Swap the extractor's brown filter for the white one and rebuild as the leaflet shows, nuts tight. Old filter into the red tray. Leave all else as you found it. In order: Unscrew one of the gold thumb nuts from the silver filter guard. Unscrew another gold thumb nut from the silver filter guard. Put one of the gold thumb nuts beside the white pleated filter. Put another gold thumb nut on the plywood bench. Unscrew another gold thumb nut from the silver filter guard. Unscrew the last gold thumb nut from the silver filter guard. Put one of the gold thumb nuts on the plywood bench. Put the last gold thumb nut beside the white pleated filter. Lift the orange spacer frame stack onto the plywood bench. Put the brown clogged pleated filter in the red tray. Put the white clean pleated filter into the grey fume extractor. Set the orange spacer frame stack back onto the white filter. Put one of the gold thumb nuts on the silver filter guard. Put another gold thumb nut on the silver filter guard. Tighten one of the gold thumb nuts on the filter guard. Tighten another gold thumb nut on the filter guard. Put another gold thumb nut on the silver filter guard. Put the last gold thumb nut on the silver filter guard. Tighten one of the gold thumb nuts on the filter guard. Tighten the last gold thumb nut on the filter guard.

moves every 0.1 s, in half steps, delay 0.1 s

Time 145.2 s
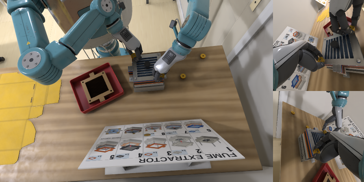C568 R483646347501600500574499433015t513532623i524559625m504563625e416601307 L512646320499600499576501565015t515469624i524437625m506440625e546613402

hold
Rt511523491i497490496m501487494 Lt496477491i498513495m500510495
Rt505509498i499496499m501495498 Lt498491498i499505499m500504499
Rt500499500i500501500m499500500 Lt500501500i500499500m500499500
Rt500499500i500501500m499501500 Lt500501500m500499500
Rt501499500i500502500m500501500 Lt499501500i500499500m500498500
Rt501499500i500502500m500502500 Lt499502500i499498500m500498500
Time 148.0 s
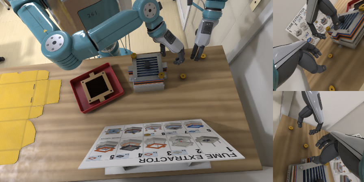C568 R523641336499600500584501446040t515519625i524574625m506575625e434597318 L550646347500600499521501598041t515481624i523425626m506425625e560611439

R573576484499490498500 L572552549500464500500
R558582486499492498500 L564558544500468500500
R537574490 L547558532500476500500
R518562495 L529550519500486500500
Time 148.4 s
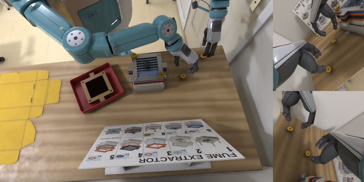C568 R537656333499600500588501452040t515519625i524574625m506575625e444604327 L564657357500600500498500600041t515481624i523425626m506425625e560612452

R506544498 L514536510502492499500
R503530501 L506524506
R503514501 L501512502
R500506500500498500500
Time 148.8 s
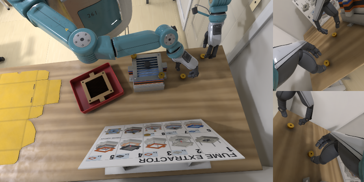C568 R539664333500600500588500452040t515519625i524574625m506575625e446609331 L567664359500600500492500600041t515481624i523425626m506425625e559614455

hold
L500500500
hold
R500506500 L500508500
R500522500 L500522500
